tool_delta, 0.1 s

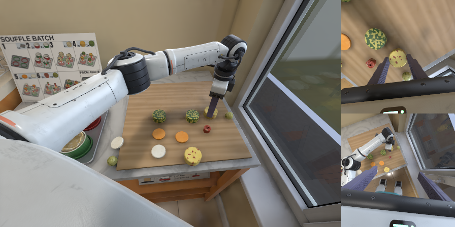R 163 -72 151, 14 94 31, 91 0 -42, 128. L 180 417 400, 0 100 0, 40 0 92, 56. Head 25 48. Camera 464, 0 74 67, 100 0 0

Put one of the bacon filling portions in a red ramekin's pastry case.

R500500500500500500500 L500500500500500500495 E499500
